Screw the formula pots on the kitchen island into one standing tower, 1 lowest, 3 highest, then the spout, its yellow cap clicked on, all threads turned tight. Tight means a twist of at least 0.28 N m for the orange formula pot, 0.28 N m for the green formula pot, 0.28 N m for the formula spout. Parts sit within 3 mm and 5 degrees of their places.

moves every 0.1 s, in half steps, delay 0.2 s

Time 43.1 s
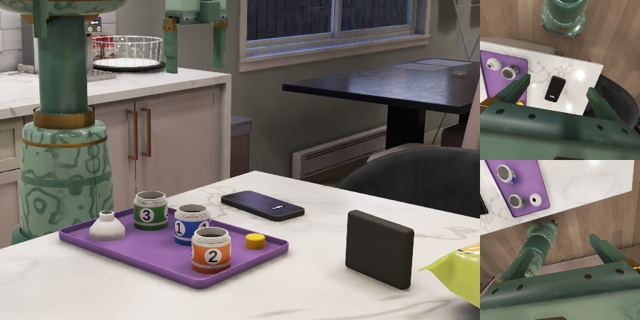C514 R411531548501600500435501424110e342453544 L476551614500600500565500576110e458506683

hold
R507504500500494500500 L502502499500498503500
R517514496500482500500 L505504497496494505500
R535530490500464500500 L513510494494490512500
R556544485500444500500 L521516488489484520500
R572556481500430500500 L526518484486478525500
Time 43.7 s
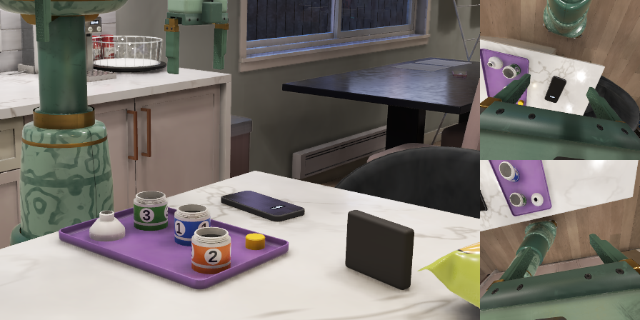C514 R414535546501600500446501416110e346456544 L477552614495600498562505578110e460505683

R578560479500422500500 L527520483484476526500
R577562480498420501500 L524520483486476525500
R575562478497420500500 L524520483486476525500
R577562477499420498500 L526518481484476526500
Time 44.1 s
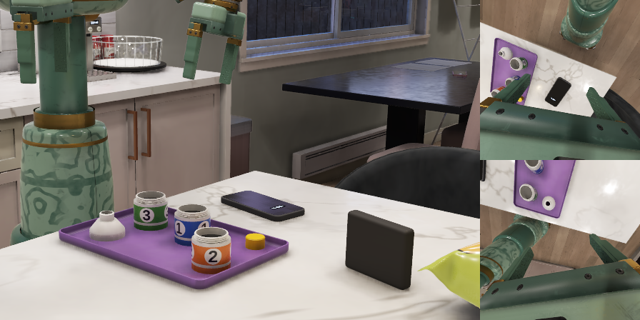C514 R430547542500600501498501400110e362467545 L482556610478597486545523586110e464505683

R578562479499422498500 L527518483483478524500
R575558478499424498500 L527518483485478523500
R571554479497430500500 L526516484486478522500
R554540483497444500500 L518510487488484518500
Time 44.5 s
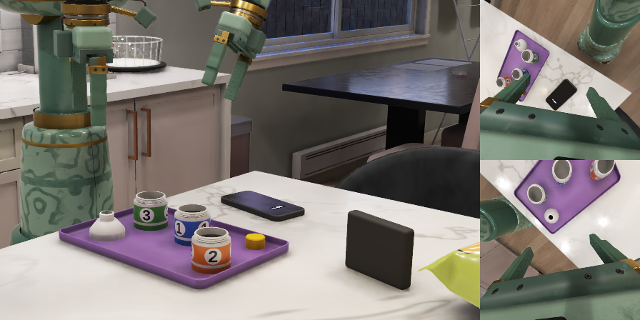C514 R448562536500600501558501418110e382475551 L489561605463588469522541589110e469503682

R535526490499462498500 L511506492494490512500
R518514494499480498500 L505504497496494505500
L499500498
L498498501500500500500
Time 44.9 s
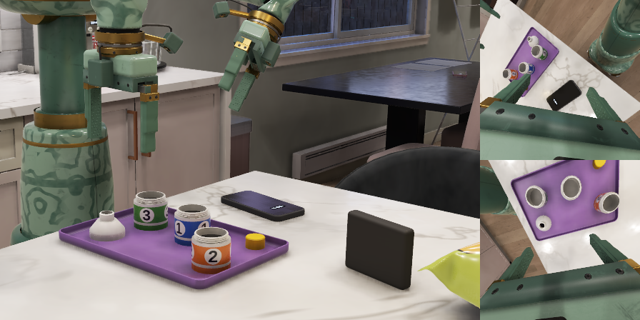C514 R455568535500600500576501435110e395478558 L491563604459583463512546588110e471502681

hold
hold
hold
hold
hold
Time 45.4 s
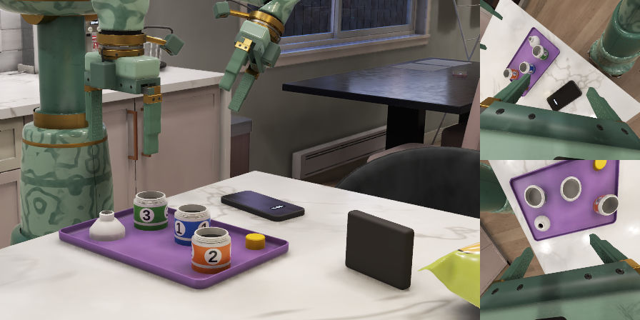C514 R455568534500600500576500435110e395478558 L491562604459583462512546588110e471502681

Re497502492 Le500510503
R500498500
Re493508490 Le498518504
Re491510491 Le498520504
Re490514490 Le498522504
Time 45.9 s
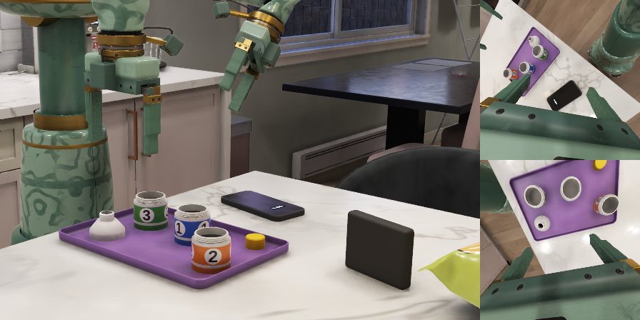C514 R455567534500600500576500435110e395479556 L491562604459583462512546588110e471504681

Re490512490 Le500520503
Re490512490 Le500522503
Re490514490 Le498526501
Re489516488 Le498528501
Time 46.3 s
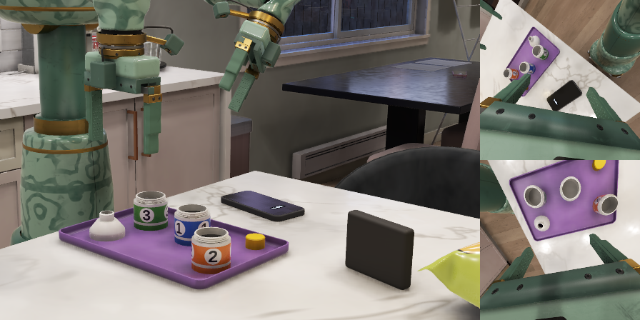C514 R455567534500600500576500435110e392482554 L491562604459583462512546588110e471509682

Re491516487 Le500530503
Re491516487 Le501532502
Re491518487 L500498500e501532502
R500498500e491520487 Le503534500
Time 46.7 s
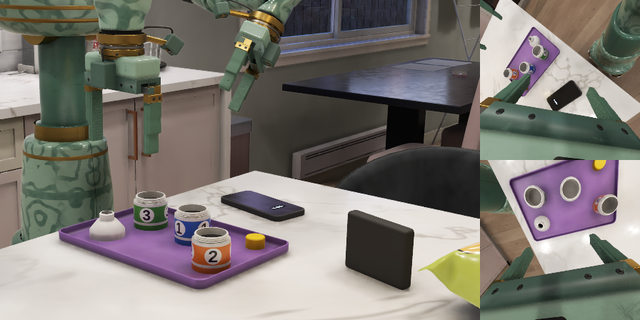C514 R455567534500600500576500435110e390485551 L491562604459583462512546588110e471515682

Re491520487 Le503536500
Re491522487 Le503536500
Re491522487 Le504538499
Re491524487 Le506538498
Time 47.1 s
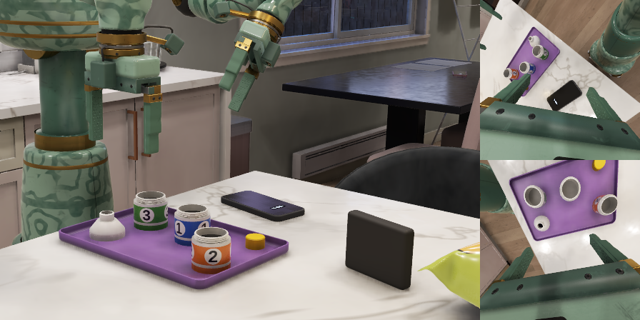C514 R455567534500600500576500435110e388489548 L491562604459583462512546588110e471522682

Re492524489 L498498501e507540500
Re494524487 Le509538499
Re494522487 Le510538497
Re494522487 Le513538498
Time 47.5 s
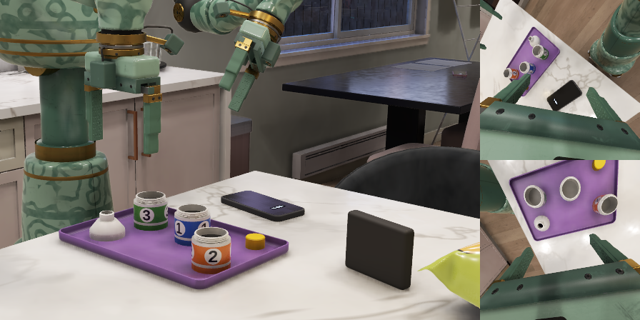C514 R455567534500600500576500435110e386495546 L491562604459583462512546588110e473531682

Re495524489 Le515538497
Re495524489 Le516536498
Re497522490 Le519536499
Re497522490 L501498502e522534499
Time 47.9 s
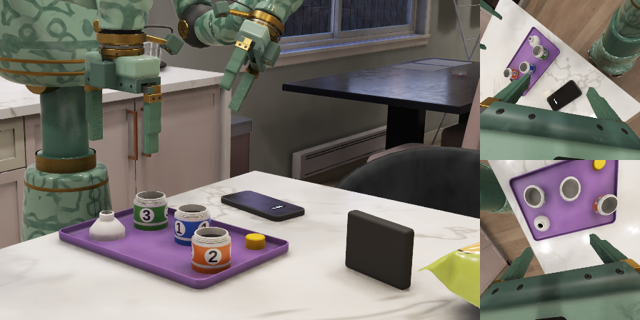C514 R455567534500600500576500435110e384500543 L491562604459583463512546588110e476539681

Re497524490 Le523534498
R500498500e497522490 Le524532500
Re499522491 Le527530500
Re499522491 Le527528500
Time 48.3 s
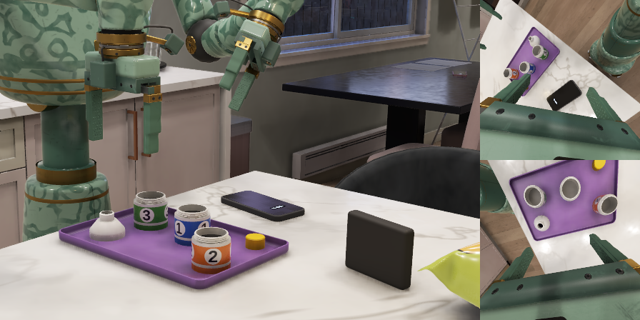C514 R455567534500600500576500435110e383504541 L491562604459583463512546588110e481546681

R500500500e500520490 L499498498e530528501
R500500500e500520490 Le533526501
Re500522490 L500500500498500501500e533526501
Re500522490 Le533526501
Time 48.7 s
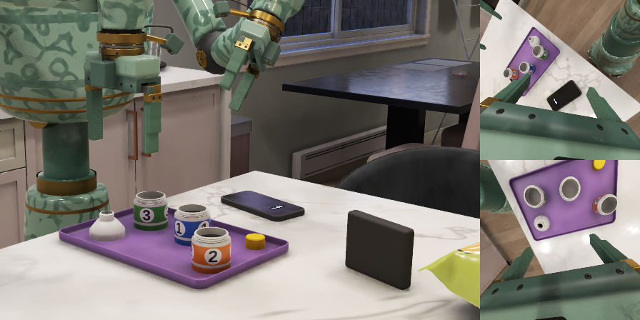C514 R455567534500600500576500435110e383509539 L491562604459583463512546588110e487552681

Re500520490 L498498501e533524498
Re500520490 L498498501500500500500e535522497
R500500500e501522492 Le535520497
Re501520492 Le535518497
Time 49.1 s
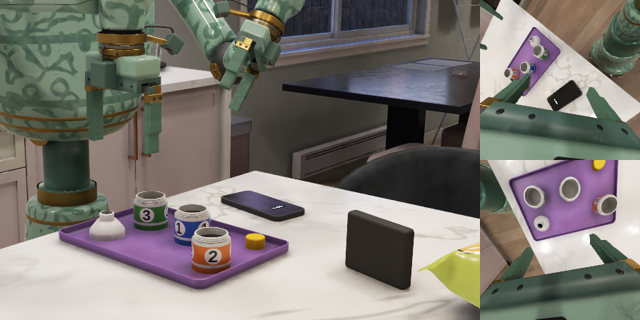C514 R455567534500600500576500435110e382513537 L491562604459583462512546588110e494557681

Re501518492 Le534518496
Re501520492 Le534518496
Re501520492 Le534516496
Re501518492 Le533514494
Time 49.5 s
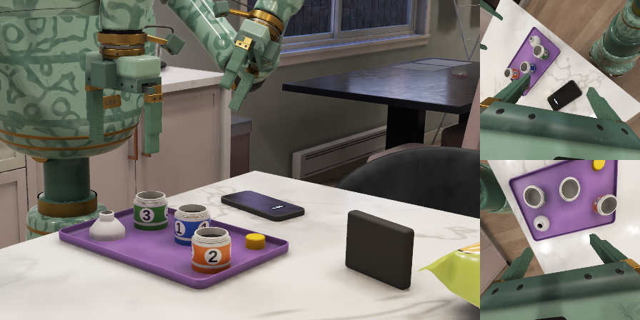C514 R455567534500600500576500435110e383518535 L491562604459583462512546588110e501561680

Re503518490 Le533514494
Re504520492 L498500501e531514492
Re504520492 Le531514492
Re504518492 Le530512491
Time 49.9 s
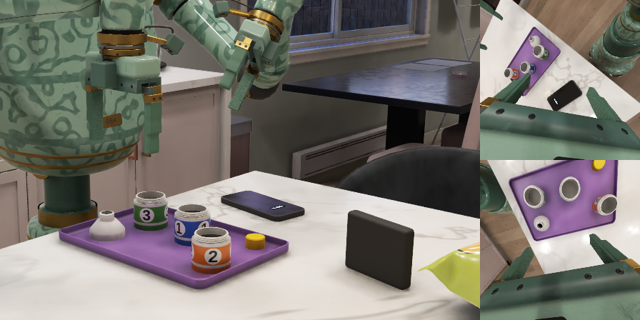C514 R455567534500600500576500435110e383522533 L491562604459583462512546588110e508564679

R500500500e504516492 Le527512490
Re503514493 Le524510493
Re504512495 Le520508493
Re502512496 Le517506493
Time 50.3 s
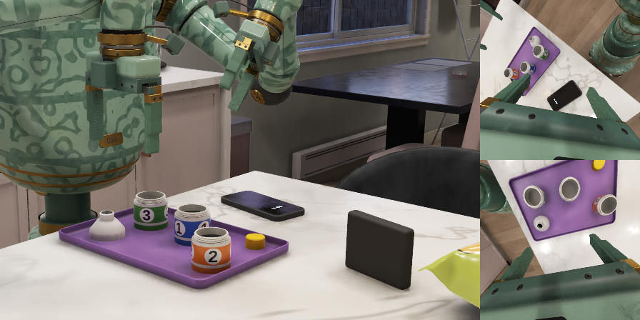C514 R455567534500600500576500435110e384525531 L491562604459583462512546588110e514566677

Re502512496 Le515506494
Re502510496 Le514506495
Re502508496 Le512506496
Re502506496 Le512506496
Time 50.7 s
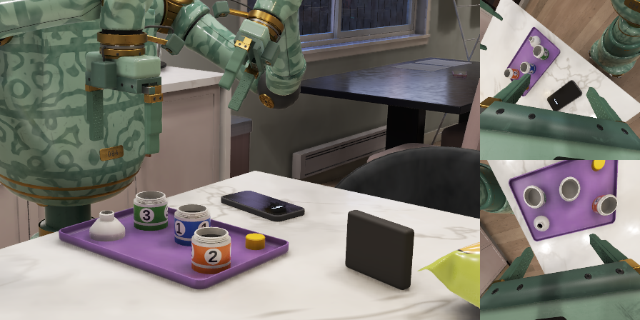C514 R455567534500600500576500435110e384527530 L491562604459583462512546588110e518567675

L498502501
R500502500e502506499 Le508504497
Re499506498
hold
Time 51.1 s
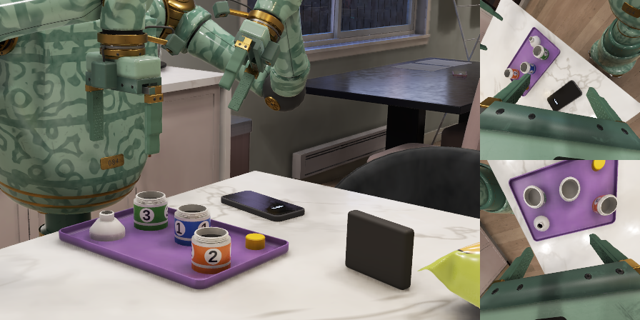C514 R455567534500600500576500435110e385528530 L491562604459583462512546588110e520568675

hold
hold
hold
hold
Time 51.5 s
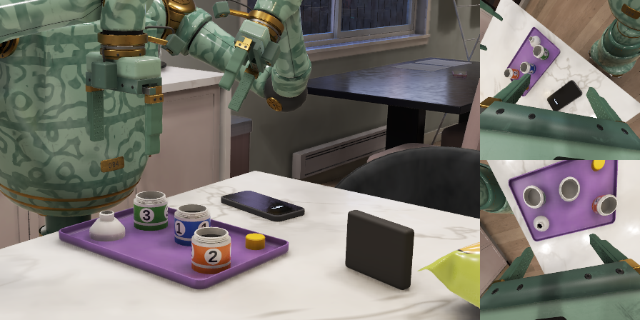C514 R455568534500600500576500435110e385529530 L491562604459583462512546588110e520568674

R511504495500482500500 L499508488501496509500e502506499
R524508488500460500500 L500518473503490518500e498512497
R545518478500434500500 L506532449506480533500e488522494
R563522468500418500500 L507542431508470546500
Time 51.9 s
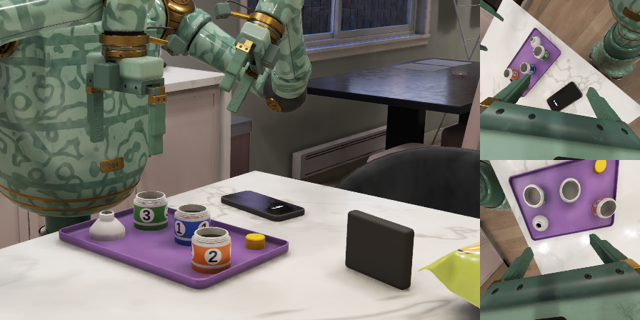C514 R457569533500600500584500446110e387531530 L491564601455581462506545589110e520569674

R572528463500410500500 L509550420509464555500
R577528460500406500500 L510552414510462559500
R577532460499406498500 L512554413510462559500
R574538462499406498500 L512554413509462557500
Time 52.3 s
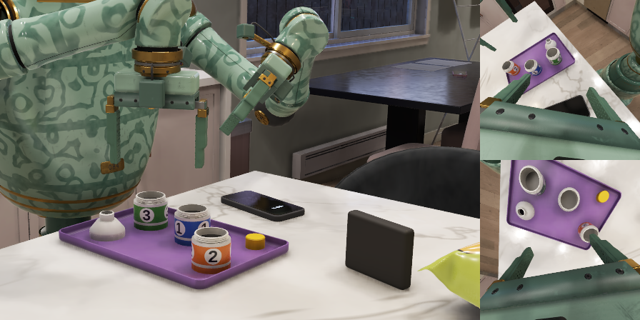C514 R474574524500600501599500516110e403539534 L493575582435560453464530588110e512578669

R561546469499406498500 L513548417509464555500e444528459
R550550477499408498500 L511544426508468549500e449518460
R530542486497426500500 L506532447505476535500
R513528494497446500500 L504520468503484522500
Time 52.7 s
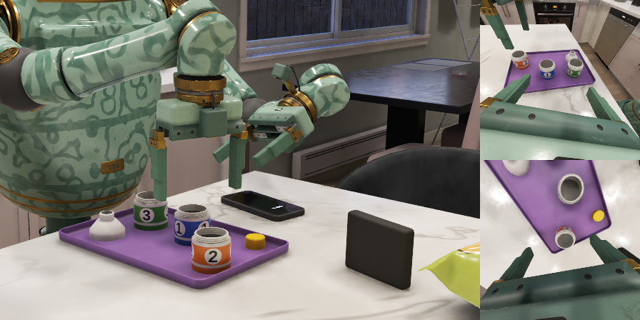C514 R486584518500600502567499574110e420546544 L495585566429538441438505578110e501583660

R503512498499472498500 L502508486
R502504499499490498500 L499502496500496503500
hold
L501500502
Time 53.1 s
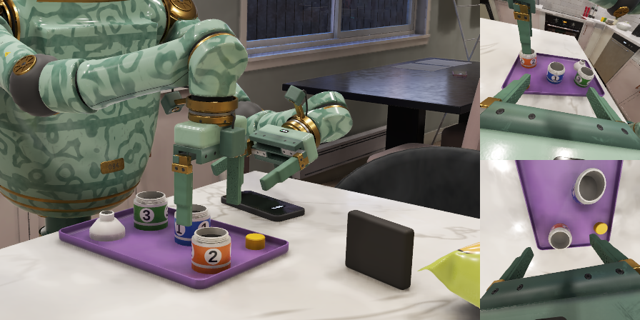C514 R487587517500600501552500585110e423548546 L496587563430534437433500575110e499583658

hold
hold
R500516500500502500464
R500536500
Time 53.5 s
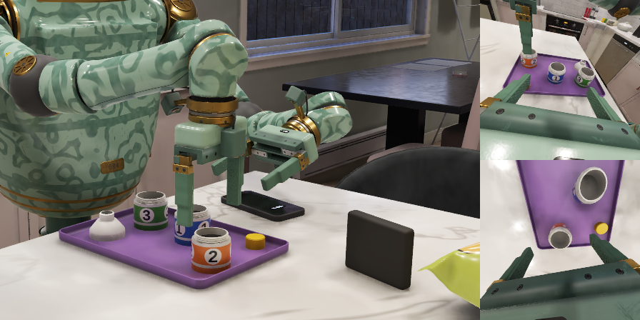C514 R487587517500600500552500585110e423548546 L496587563430534437433500574110e499583658

R502550499
R502552499
R500544500
R498530501
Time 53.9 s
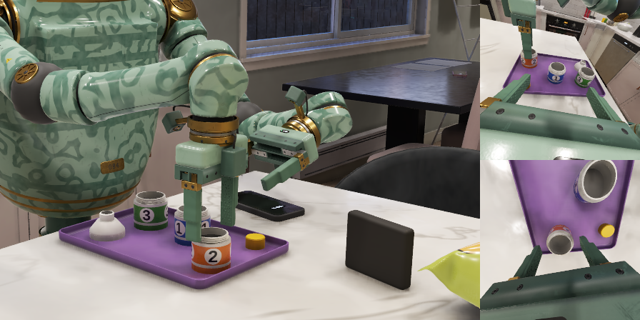C514 R488598517500600500553500585074e423552548 L496587563430534437433500574110e499583658

R498514501
hold
hold
hold
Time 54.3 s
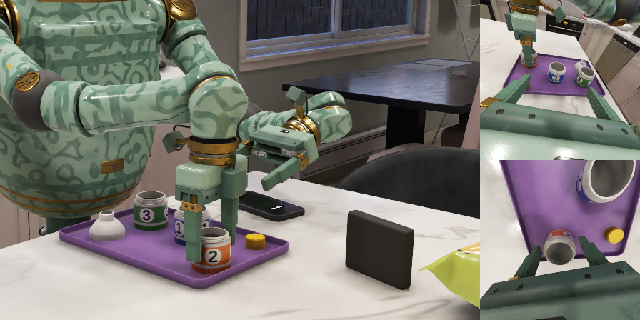C514 R488601517500600500553500585074e423554548 L496587563430534437433500574110e499583658

hold
R498498501
hold
R498498501
hold
hold
R498498501500500500467
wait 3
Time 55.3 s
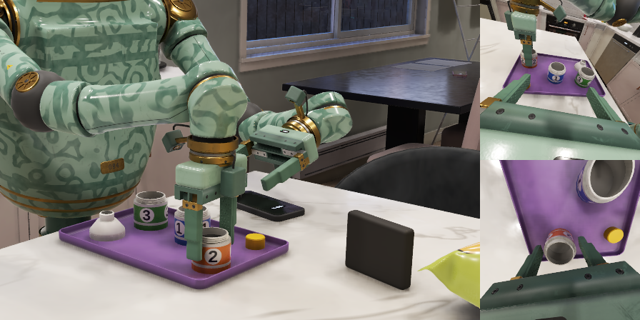C514 R488600517500600500553500585054e423554548 L496587563430534437433500574110e499583658

R500490503500488500500
R500476503500470500500
R496454512500448500500
R491428529500426500500
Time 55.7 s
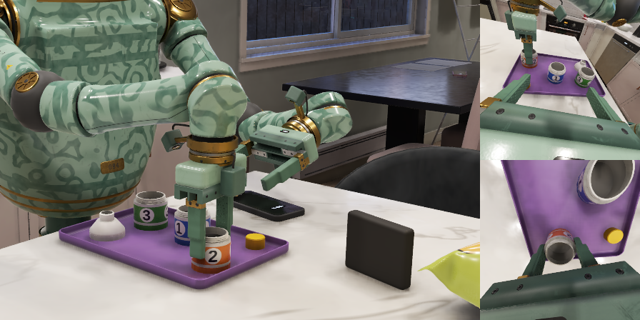C514 R488599517500600500548500588053e422554548 L496587563430534437433500574110e499583658

R484424553500412500500
R475440579500408500500e463492472
R468466594501408502500e459496473
R467484595502408503500
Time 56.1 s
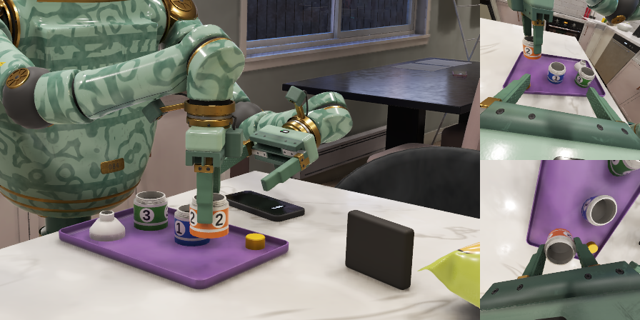C514 R485584528501600498486502599053e417552543 L496587563430534437433500574110e498583658

R474500577503418505500
R485512548502434503500
R493514525504458502500
R497508510503482500500
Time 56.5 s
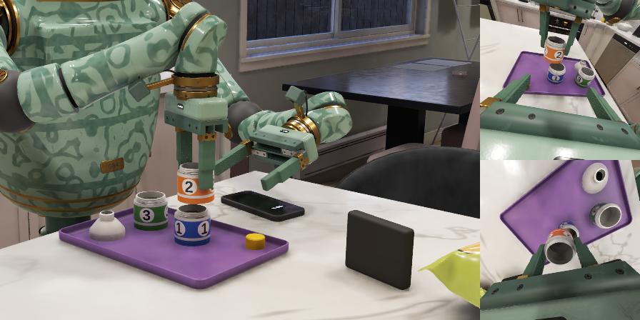C514 R480583542500600499437501577053e412555541 L496587563430534437433500574110e498583658

hold
hold
hold
R498506501
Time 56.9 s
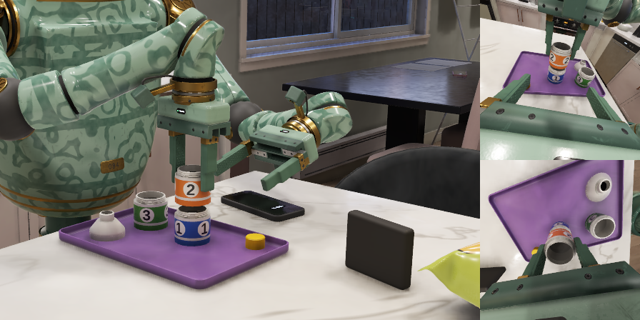C514 R479585544500600500427500569053e412556542 L496587563430534437433500574110e498583658

R497514502
R497518502
R498516501
R500514500
R500508500500506500500
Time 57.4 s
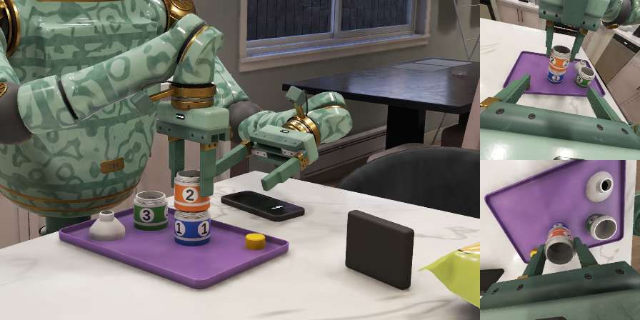C514 R479588544500600500427500569053e411559543 L496587563430534437433500574110e498583658

R498506501500532500500
R497506500500562500500
R497506500500592500500
R498508501500610500500
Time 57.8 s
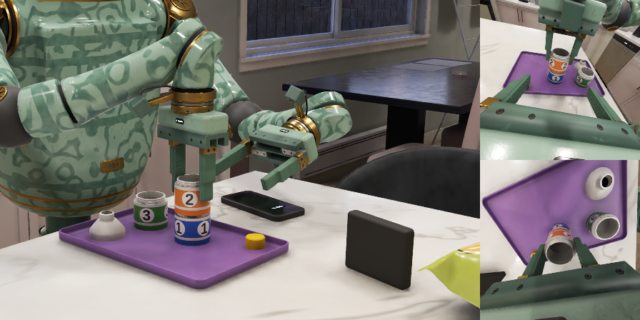C514 R479589544501600500445500583053e411558542 L496587563430534437433500574110e498583658

R498508501500620500500
R498508501500620500500
R498508501499622498500
R498508501499622498500
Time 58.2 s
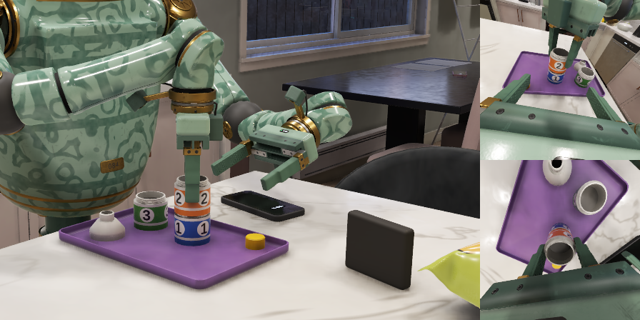C514 R479589545500600500524500597053e409551539 L496587563430534437433500574110e498583658

R500508500499620498500
R500508500500622500500e498484494
R500508500500620500500e499486496
R500508500497620500500
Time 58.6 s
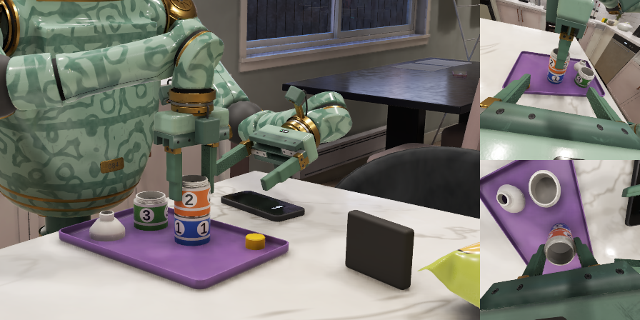C514 R479589545500600500590500543053e408545537 L496587563430534437433500574110e498583658

R500508500497620500500
R499508498497622500500
R500508497498622501500
R500508497498620501500
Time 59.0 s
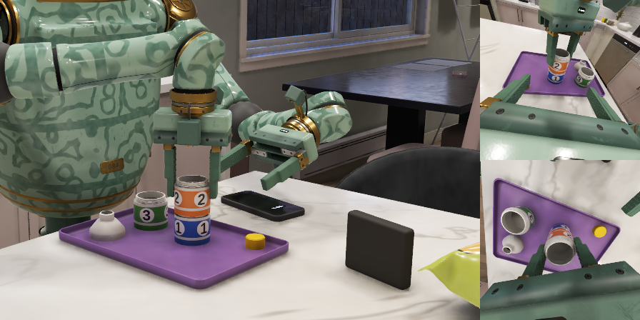C514 R479589545500600500591500458053e408540536 L496587563430534437433500574110e499583658

R499508498497620500500
R498508497497622500500
R498508497498622501500
R498508497498620501500
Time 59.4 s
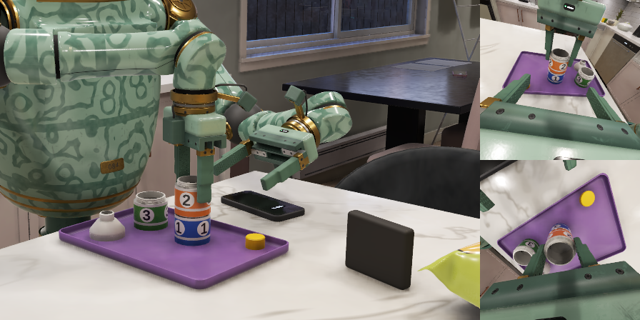C514 R480589545501600500525500403053e407534535 L496587563430534437433500574110e498583658

R498508497498620501500
R498508497498620501500
R498508497498622501500
R498508497498622501500
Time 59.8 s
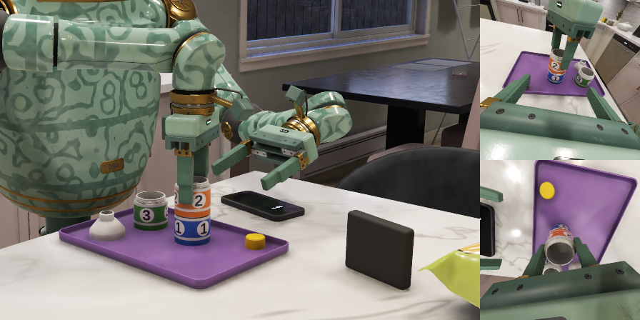C514 R480589545501600501452501413053e408528536 L496587563430534437433500574110e499583658

R496508498498622501500
R496508498498620501500
R496508498498620501500
R497508500500618503500e510468510
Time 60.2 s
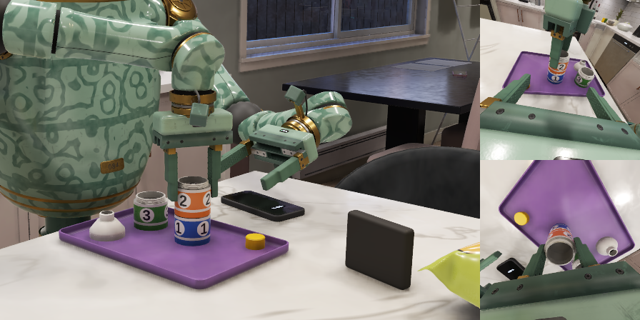C514 R479589544501600500402501482053e408522536 L496587563430534437433500574110e499583658

R497506500500604500500e513468511
R497506500500584500500
R497506500500548500500
R497506500501518502500
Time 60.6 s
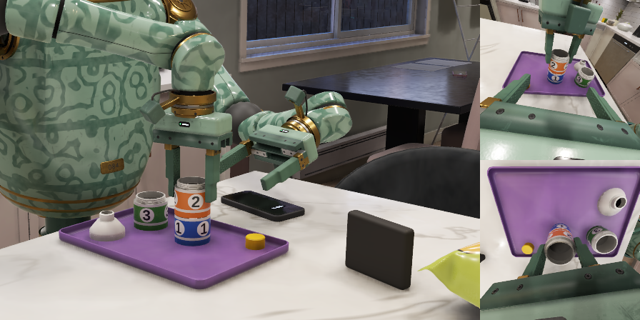C514 R479590544501600500418501557053e409516538 L496587563430534437433500574110e499583658

hold
hold
R498500501500480500500 L497500500500502500468
R500492503501454502500 L496504498
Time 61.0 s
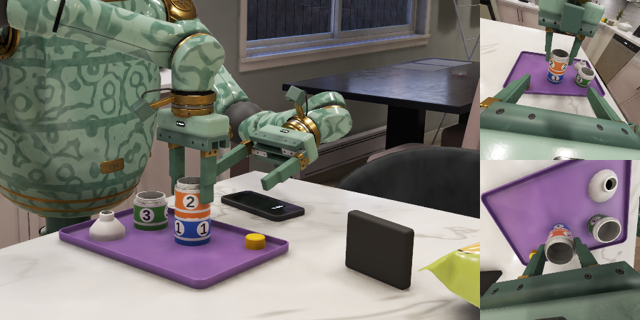C514 R479590544500600500427500568053e410515538 L496587563430534437433500574110e499583658

R501486504501426502500 L492506496500504500500
R500482507500408500500 L488508496500506500500
R501486512500398500500 L484512494500506500500
R500488514500396500500 L481518491500506500500
